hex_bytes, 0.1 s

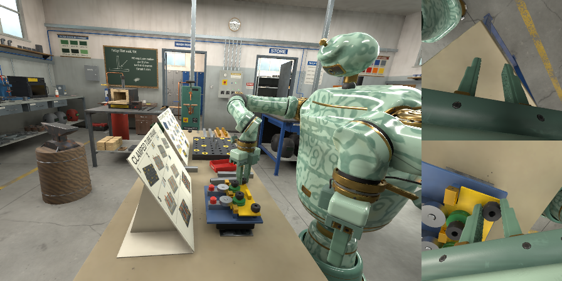R 135 328 649, 0 100 0, 79 0 61, 26. L 247 277 285, 0 100 -1, -68 0 -73, 33. Base. Camera 1264, 1 27 96, 100 -5 0

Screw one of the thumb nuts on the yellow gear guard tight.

800800800809801ACDFFF800800800800800800B3D800800800
